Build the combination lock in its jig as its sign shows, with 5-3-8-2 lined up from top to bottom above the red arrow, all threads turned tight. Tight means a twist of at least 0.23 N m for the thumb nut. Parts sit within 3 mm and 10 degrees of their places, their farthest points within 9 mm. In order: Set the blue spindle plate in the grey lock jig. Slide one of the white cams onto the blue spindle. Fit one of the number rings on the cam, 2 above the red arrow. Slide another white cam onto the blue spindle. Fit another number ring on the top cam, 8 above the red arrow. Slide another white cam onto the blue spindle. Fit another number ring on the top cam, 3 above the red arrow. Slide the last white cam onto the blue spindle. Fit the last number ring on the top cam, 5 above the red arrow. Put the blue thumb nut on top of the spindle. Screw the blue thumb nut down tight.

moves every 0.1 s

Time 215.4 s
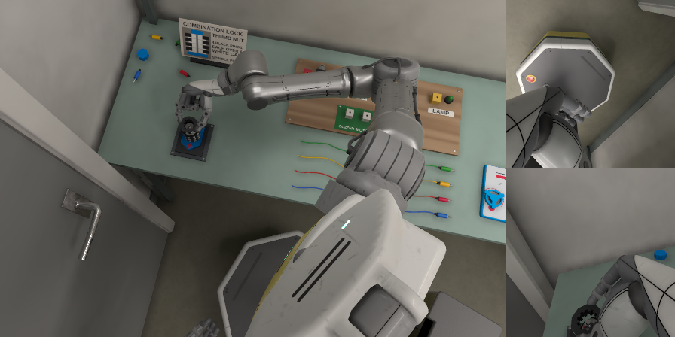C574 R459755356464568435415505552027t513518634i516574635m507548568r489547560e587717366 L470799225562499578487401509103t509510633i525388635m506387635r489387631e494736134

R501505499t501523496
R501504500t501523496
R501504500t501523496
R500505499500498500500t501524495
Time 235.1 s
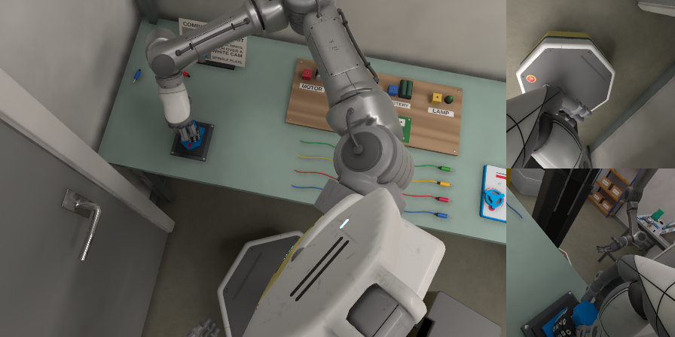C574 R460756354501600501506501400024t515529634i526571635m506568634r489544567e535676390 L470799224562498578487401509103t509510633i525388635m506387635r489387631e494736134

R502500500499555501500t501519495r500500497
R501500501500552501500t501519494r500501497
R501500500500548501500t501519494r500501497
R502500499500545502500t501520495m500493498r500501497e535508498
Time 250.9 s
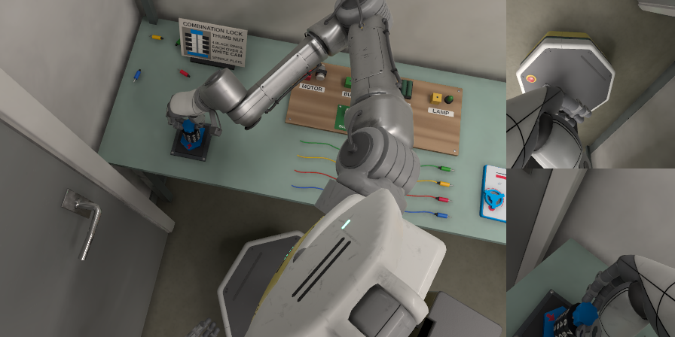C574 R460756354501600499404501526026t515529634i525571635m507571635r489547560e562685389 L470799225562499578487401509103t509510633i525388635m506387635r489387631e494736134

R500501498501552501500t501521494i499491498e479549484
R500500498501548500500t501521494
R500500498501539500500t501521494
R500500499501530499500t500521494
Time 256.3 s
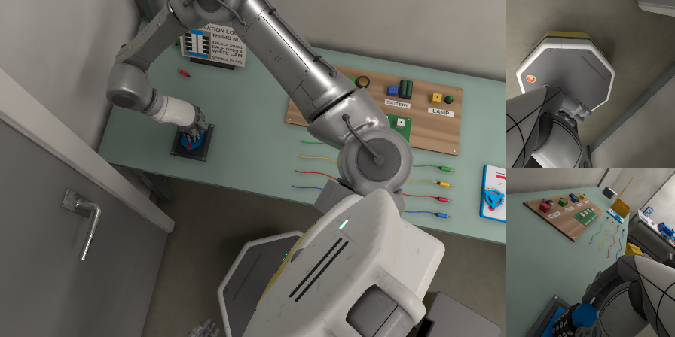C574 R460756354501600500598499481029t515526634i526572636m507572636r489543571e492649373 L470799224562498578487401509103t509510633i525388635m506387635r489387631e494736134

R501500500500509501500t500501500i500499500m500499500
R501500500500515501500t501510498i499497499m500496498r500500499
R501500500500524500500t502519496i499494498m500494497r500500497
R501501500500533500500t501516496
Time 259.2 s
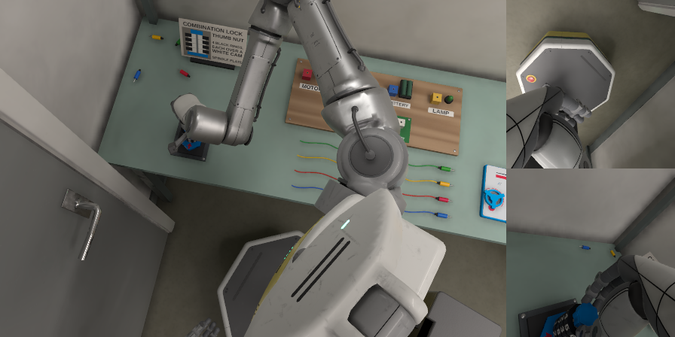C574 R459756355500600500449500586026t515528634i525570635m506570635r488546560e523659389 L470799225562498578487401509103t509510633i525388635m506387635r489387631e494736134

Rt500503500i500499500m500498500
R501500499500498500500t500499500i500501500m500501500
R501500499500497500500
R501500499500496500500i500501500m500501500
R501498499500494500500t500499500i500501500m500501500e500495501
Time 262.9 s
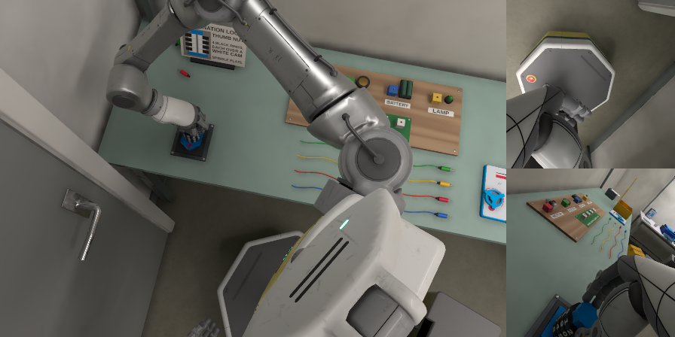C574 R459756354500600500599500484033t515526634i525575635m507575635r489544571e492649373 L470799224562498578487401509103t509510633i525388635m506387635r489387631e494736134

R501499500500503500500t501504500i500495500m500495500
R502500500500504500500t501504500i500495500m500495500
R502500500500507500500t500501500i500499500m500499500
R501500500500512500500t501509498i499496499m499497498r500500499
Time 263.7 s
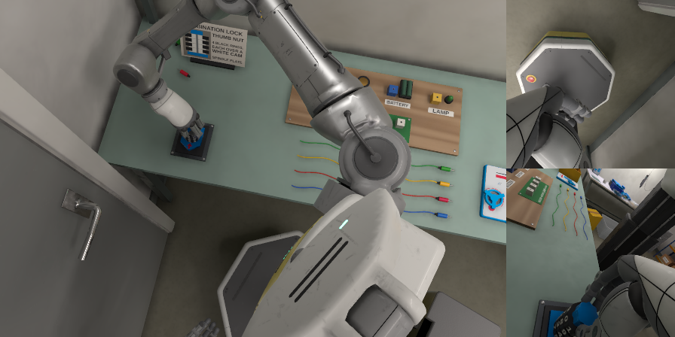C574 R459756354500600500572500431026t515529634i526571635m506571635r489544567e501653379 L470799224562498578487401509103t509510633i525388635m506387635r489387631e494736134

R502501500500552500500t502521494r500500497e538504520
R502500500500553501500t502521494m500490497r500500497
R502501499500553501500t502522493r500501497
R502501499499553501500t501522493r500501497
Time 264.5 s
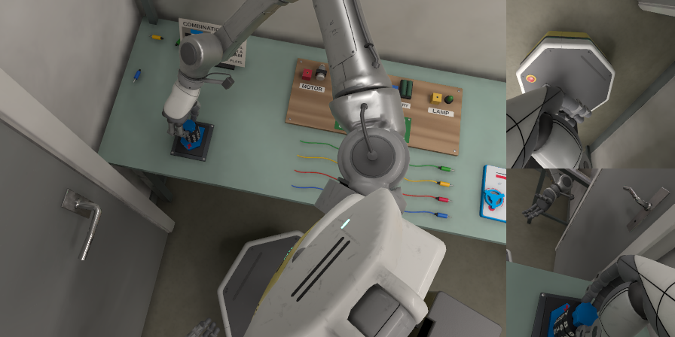C574 R459756354501600500432501427026t515528634i525571635m507570635r489546561e535650391 L471799225562498578487401509103t509510633i525388635m506387635r489387631e494736134

R501500499500553501500t501522494
R501500498500553501500t501522494
R500500498500553501500t501522494
R500500498501553501500t501522494e499515501
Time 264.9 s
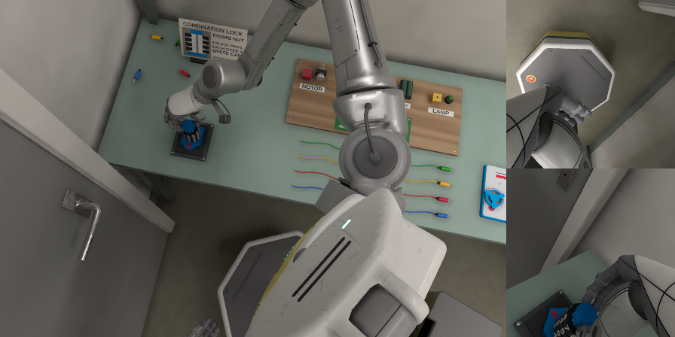C574 R459756355500600499400500497026t515528634i525570635m507570635r489546560e538646392 L470799225562498578487401509103t509510633i525388635m506387635r489387631e494736134

R501501499501553500500t501522494m500491497
R503501499501552499500t501522494
R501501499501549500500t501523493
R500501498501544500500t501523493e468519494
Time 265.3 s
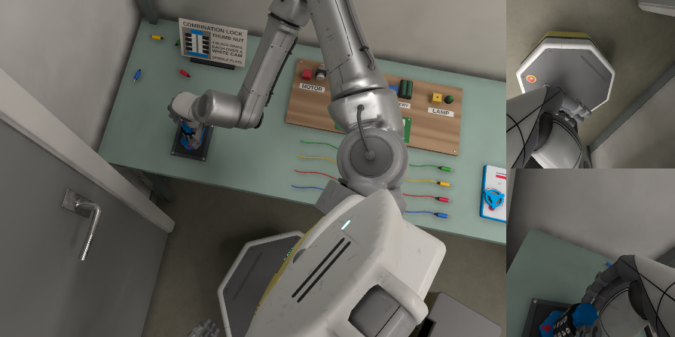C574 R459756355500600499424501565026t515528634i525570635m507570635r489546560e533656391 L470799224562499578487401509103t509510633i525388635m506387635r489387631e494736134

R501501498501535500500t501522494
R501500499502525499500t501522494
R501500499501514499500t501522494
Rt501522494
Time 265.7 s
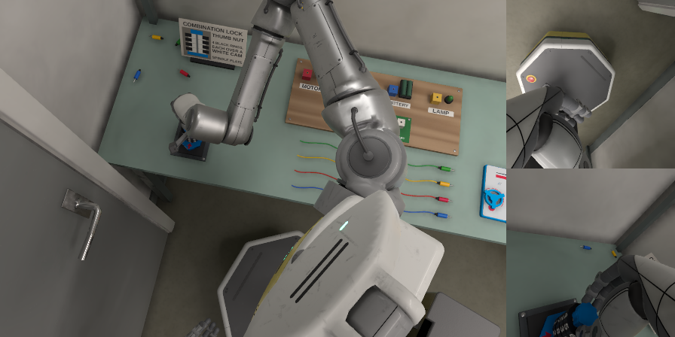C574 R460756355500600500448500586026t515528634i525570635m507570635r489546560e525661389 L470799224562498578487401509103t509510633i525388635m506387635r489387631e494737134

R500500499t501522494
Rt501523494
Rt501523494
Rt500517495i499493498m499493497
Rt500506498i500498499m500498499
R500500499500498500500t500499500i500501500m501500500
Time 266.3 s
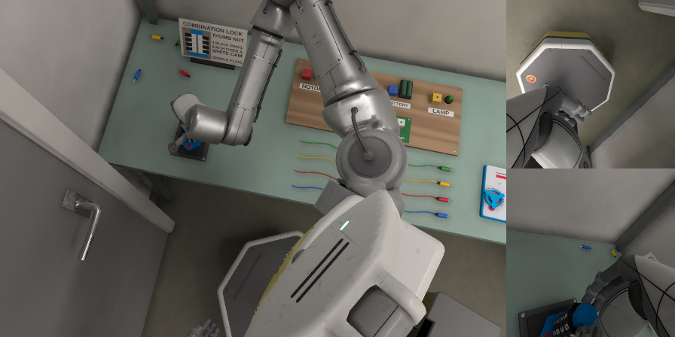C574 R460756355500600500448500586027t515527634i525571635m507571635r489546560e524661389 L470799224562498578487401509103t509510633i525388635m506387635r489387631e494737134

R500500499500497500500m500501500
R500500499500496500500i500501500m500501500
R501498499500494501500t500500499i500501500m500501500e501495500
R502496499500490501500t500498500i500503500m500503500
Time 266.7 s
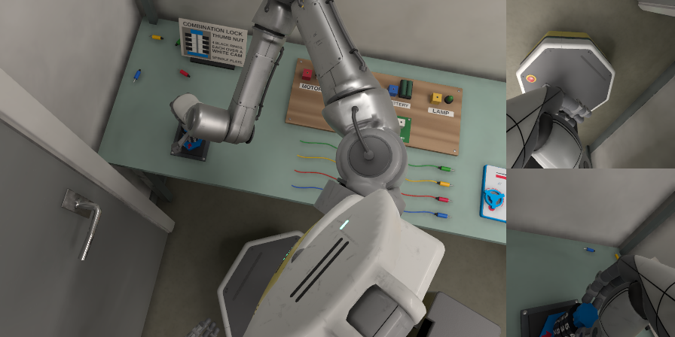C574 R459756355500600500442500581031t514526634i525573635m507572635r489546560e525660389 L470798224562498578487401509103t509510633i525388635m506387635r489387631e494736134

R501497499500482500500t499494500i500506500m500508500r500499503
R502499500500472500500i500507500m500508500r500498506
R501498500500460500500t500497500m500505500r500497507e530485506
R501499500500451500500r500499506
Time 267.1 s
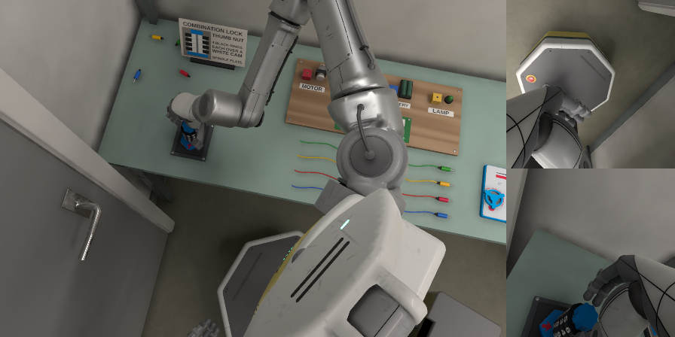C574 R459756354501600501411500546043t514521634i525580635m507580635r489543567e533655391 L470799225562498578487401509103t509510633i525388635m506387635r489387631e494736134

R501499500499447501500t500501500r500500505e527480503
R501499501499446501500r500500503
R501499500499446500500r500500502
R501498500499446500500
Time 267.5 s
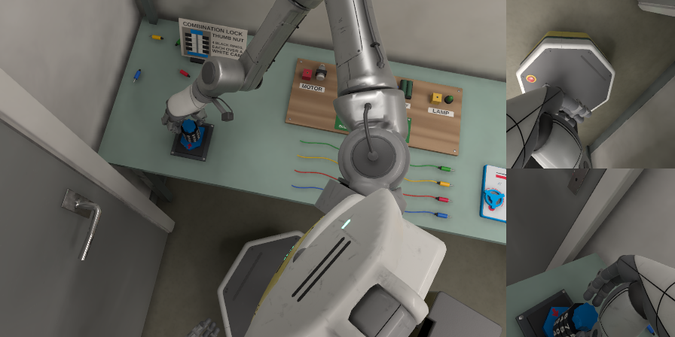C574 R459756354500600501405500469043t514521634i525580635m507580635r489543571e541648392 L470799225562499578487401509103t509510633i525388635m506387635r489387631e494736134

R501498500499446500500
R501499500499446499500
R501499500499446499500
R500498500500446499500
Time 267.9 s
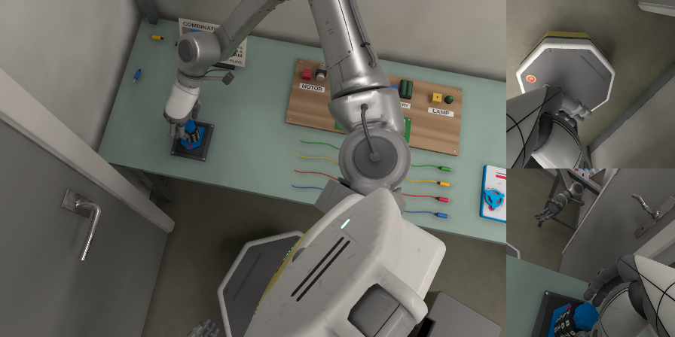C574 R460756355499600500456500410043t514521634i525580635m507580635r489544571e532647391 L470799225562499578487401509103t509510633i525388635m506387635r489387631e494736134

R500498499500446499500
R500499499500447499500
R499499499500450499500
R499499499500454499500e462510485
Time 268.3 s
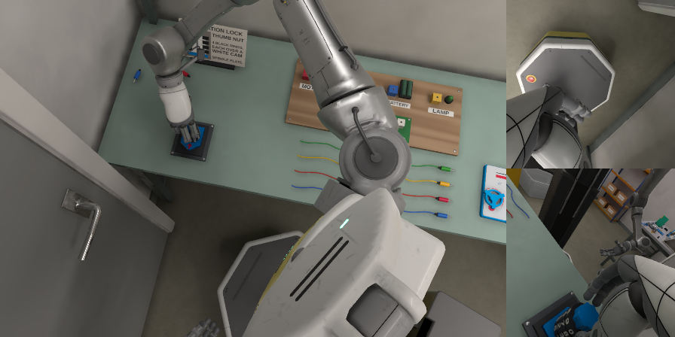C574 R460756355499600500530500405043t514521634i525580635m507580635r489544571e514649385 L470799225562499578487401509103t509510633i525388635m506387635r489387631e494736134

R500499499500464499500
R500499499500474499500
R500499499501486499500
hold
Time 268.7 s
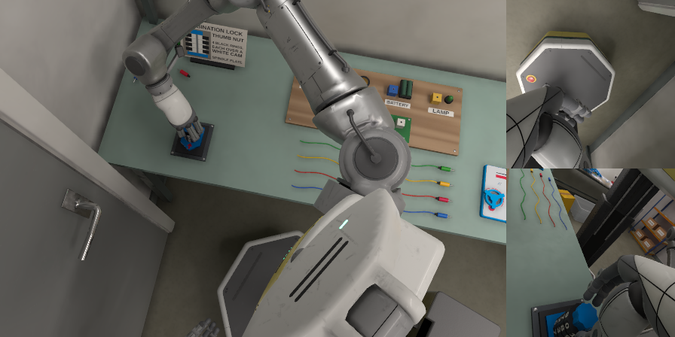C574 R460756355500600500559500419043t514521634i525580635m507580635r489544571e505651381 L470799224562498578487401509103t509510633i525388635m506387635r489387631e494736134

R501499500
R501499500500500500500
Rt500502500i500499500m500499500
Rt501505500i500496500m500495500
R501499499500501500500
Rt501504500i500496500m500495500
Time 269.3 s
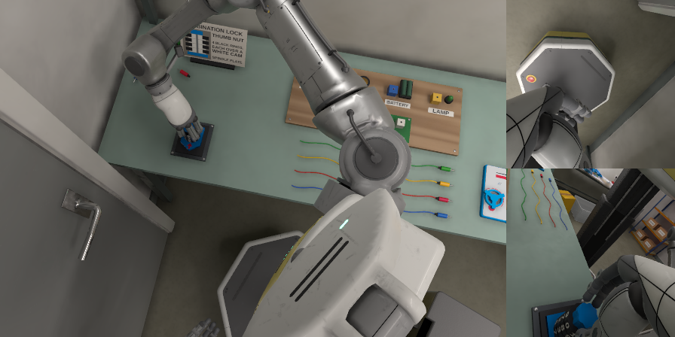C574 R460756355500600500558500419035t514525634i525577635m507576635r489544571e505651381 L470799224562498578487401509103t509510633i525388635m506387635r489387631e494736134

R501499500500502500500t501504500i500496500m500495500
R501499500500503500500t501504500i500496500m500495500
R501500500500504500500t500499500i500496500m500495500
R501500500500507500500i500495500m500501500
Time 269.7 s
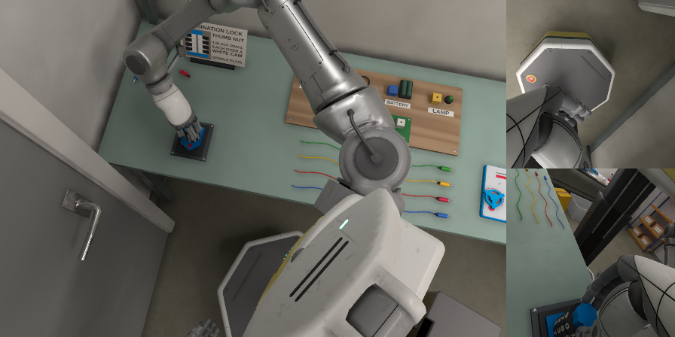C574 R459756355501600500555500416030t515527634i526573635m507572636r489544571e506651382 L470799224562498578487401509103t509510633i525388635m506387635r489387631e494736134

R501500500500512501500t501509498i500498499m500497498r500500499
R501501500500522501500t502518496i499496499m499494498r500500497
R502501499500532500500t502524493i499492497m499490496
R502500499500542500500t502521494r500500497
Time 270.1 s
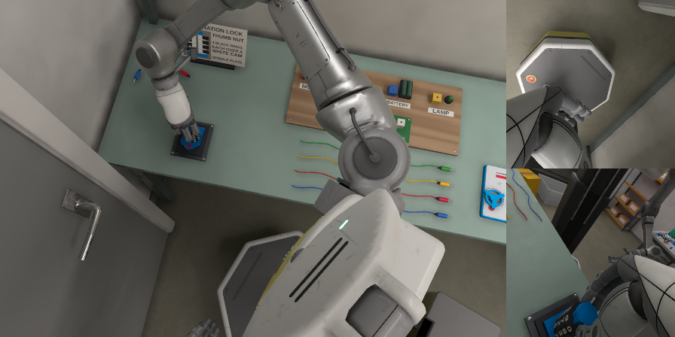C574 R459756355501600501527500404027t515529634i526572635m507572635r489544569e513651385 L470799224562498578487401509103t509510633i525388635m506387635r489387631e494736134

R501500499500549501500t502521494i499490497m500490496r500500497
R501500499499552501500t502521494m500490497r500500497
R501500499499553501500t502521494i498491498r500500497
R501500499500553501500t502521494r500501497
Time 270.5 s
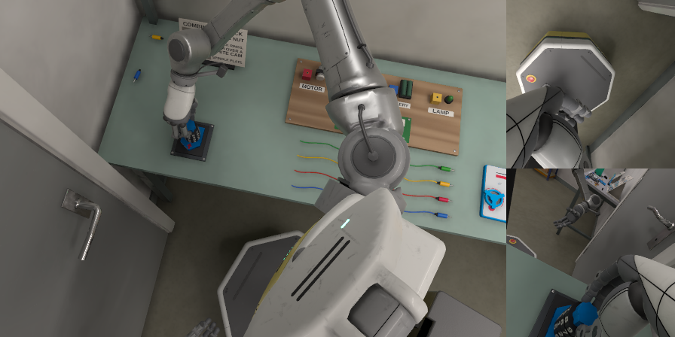C574 R459756355501600500454501411026t515529634i526571635m507571635r489544565e531650391 L471799225562499578487401509103t509510633i525388635m506387635r489387631e494736134

R501500499500553501500t502521494r500501497
R500500499500553501500t502521494r500501497
R500500499500553501500t502521494r500501498
R500500499500553501500t502521494r500501498
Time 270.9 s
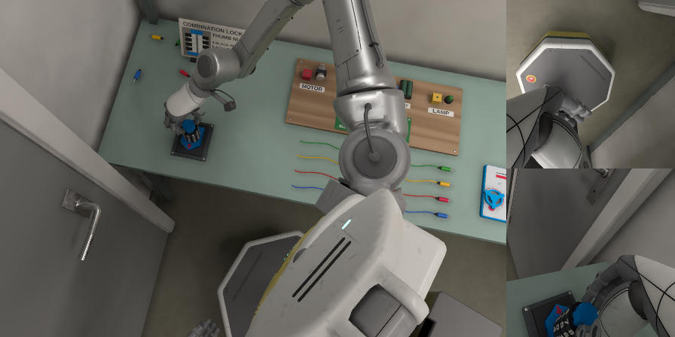C574 R459756355501600499405500469026t515529634i525571635m507571635r489545561e539647392 L471799225562499578487401509103t509510633i525388635m506387635r489387631e494736134

R500500498500553501500t501521494r500501499e496514500
R501500498501553500500t501521494r500501499e491524500
R501500499501552500500t501521494
R501500499501549500500t501521494e470522496
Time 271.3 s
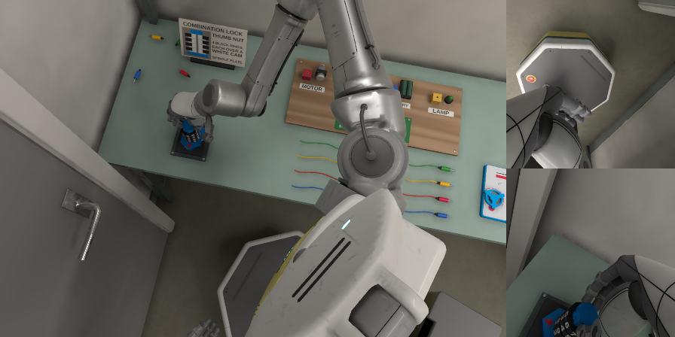C574 R459756355500600499411501545026t515529634i525571635m507571635r489546560e536654392 L470799225562499578487401509103t509510633i525388635m506387635r489387631e494736134

R501500499501545500500t501521494
R500500499502535499500t501521494e469513493
R500500499502525499500t501521494
R500500499501514500500t501521494
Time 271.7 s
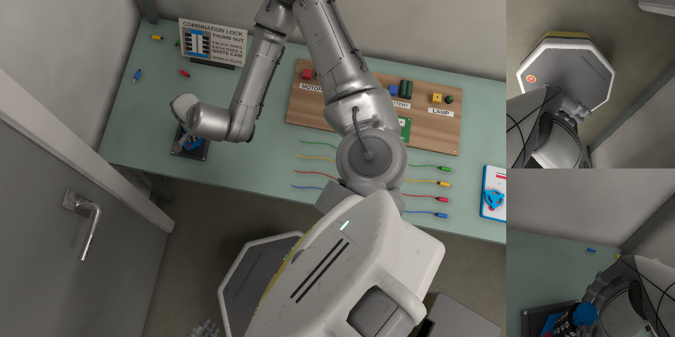C574 R459756355500600500446500584026t515529634i525571635m507571635r489546560e525660389 L470799224562498578487401509103t509510633i525388635m506387635r489387631e494736134

Rt501521494
Rt501521494
Rt501521494
Rt501516496i499493498m500493498
Rt500505499i500498499m500498499
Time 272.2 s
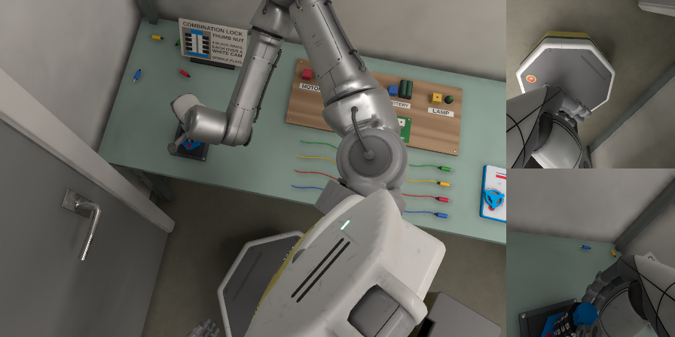C574 R459756355500600500449500586026t515529634i525571635m507571635r489546560e524661389 L470799224562498578487401509103t509510633i525388635m506387635r489387631e494736134

R501500500500499500500t500499500i500501500m500501500
R501500500500498500500
R501499499500497500500i500501500m500501500
R501497499500494500500t500500499i500501500m500501500
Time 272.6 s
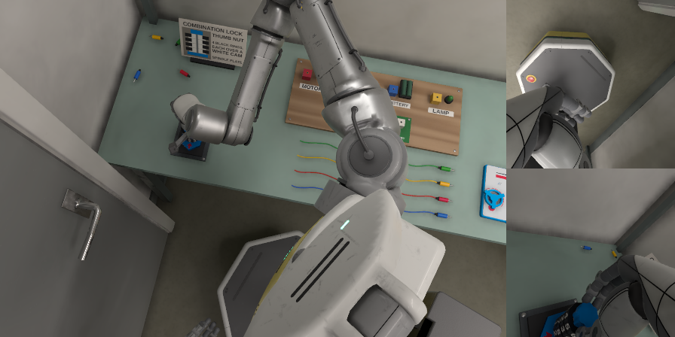C574 R459756355500600500447500585030t515527634i525573635m507573635r489546560e524660389 L470799225562498578487401509103t509510633i525388635m506387635r489387631e494736134

R501496499500490500500t500498500i500503500m500503500e506492502
R501496500500481500500t499494500i500506500m500507500r500499503e513489504
R501498500500472500500r500499506e521488505
R501499500500460501500r500499506
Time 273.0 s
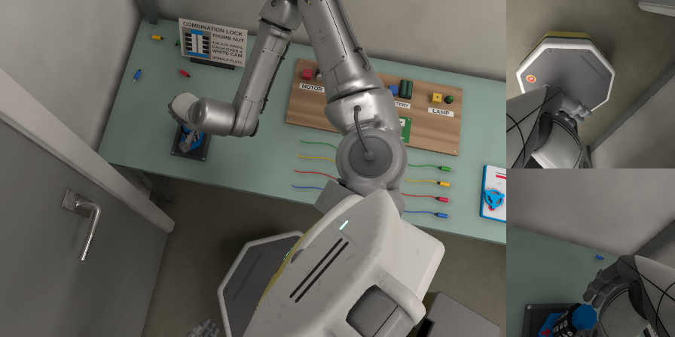C574 R459755354501600500426500568041t514522634i526579635m507579635r489545563e530656391 L470799224562498578487401509103t509510633i525388635m506387635r489387631e494736134

R501499500499451501500t500499500r500499506e533482505
R502499500499447500500r500499505
R502499500499446500500r500499504
R501500500499446501500
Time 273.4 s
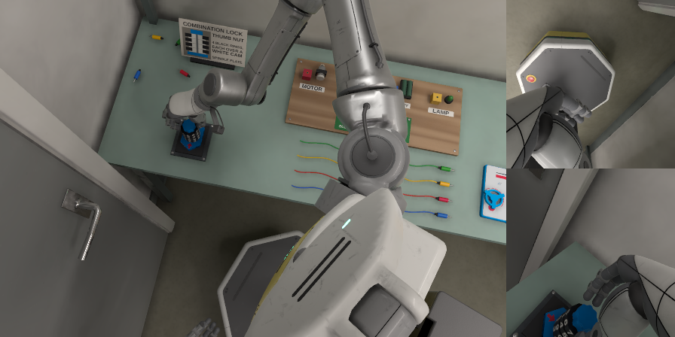C574 R459756354501600501400501499043t514521634i526580635m507580635r489544570e541649392 L471799225562498578487401509103t509510633i525388635m506387635r489387631e494736134

R501499501499446501500r500499501
R501498501499446500500
R501499500499446499500e473500496
R500499499500446499500
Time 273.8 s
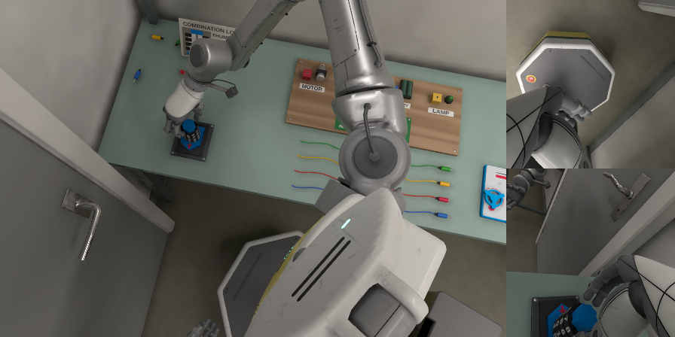C574 R460756354500600500431500428043t514521634i526580635m507580635r489543571e536647391 L470799225562499578487401509103t509510633i525388635m506387635r489387631e494736134

R501499500500446499500
R500498500499446499500
R500499499499446499500e452505486
R500499499500446499500
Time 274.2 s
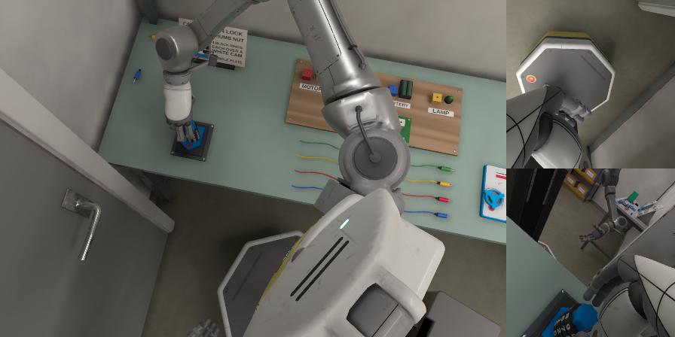C574 R460756355499600500503500400043t514521634i526580635m507580635r489543571e519649387 L470799225562499578487401509103t509510633i525388635m506387635r489387631e494736134

R499499499501447499500e455509482
R500499499501446499500
R500499499501447499500
R500499499501450499500
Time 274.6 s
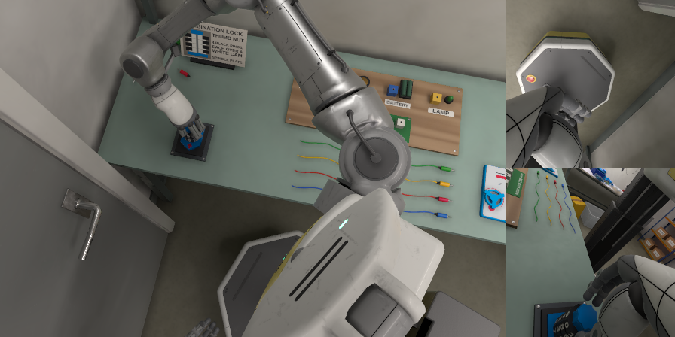C574 R460756355499600500573500432043t514521634i526580635m507580635r489543571e502651380 L470799225562499578487401509103t509510633i525388635m506387635r489387631e494736134

R500499498501454499500
R500499499500463499500
R501499499500474499500
R501499500501486500500
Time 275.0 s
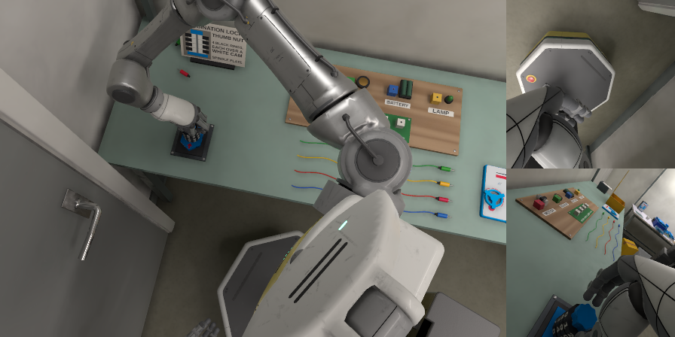C574 R460755355500600499598500480043t514521634i526580635m507580635r489543571e493649373 L470799224562498578487401509103t509510633i525388635m506387635r489387631e494736134

hold
hold
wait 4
R501500500
hold
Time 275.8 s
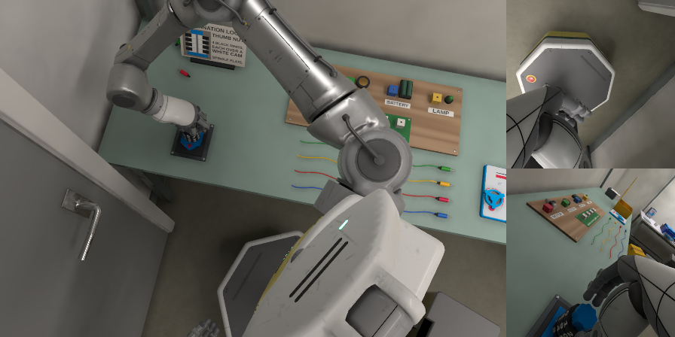C574 R459756355500600500599500484043t514521634i526580635m507580635r489543571e492648373 L470799224562498578487401509103t509510633i525388635m506387635r489387631e494736134

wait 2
Rt500503500i500497500m500497500
R502499500500501500500t501505500i500496500m500495500
Ri500496500m500495500
R501499500500502500500t501504500i500496500m500495500
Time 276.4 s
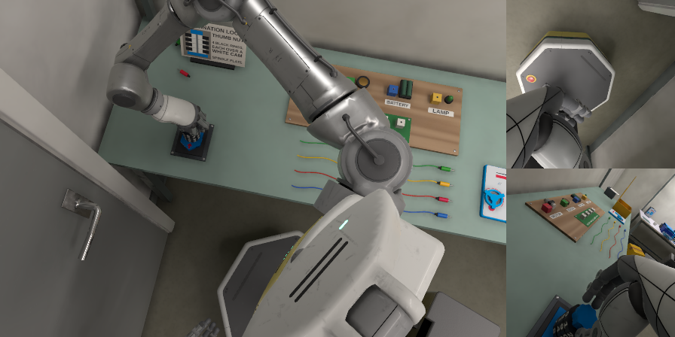C574 R460756355500600500598500483034t514525634i526575635m507575635r489543571e492648373 L470799224562498578487401509103t509510633i525388635m506387635r489387631e494736134

R501500500500503500500t500503500i500496500m500495500
R501500500500504500500t501503500i500496500m500495500e499499499
R502500500500507500500t500499500i500496500m499500500
R501500500500512500500i500496500m500501500
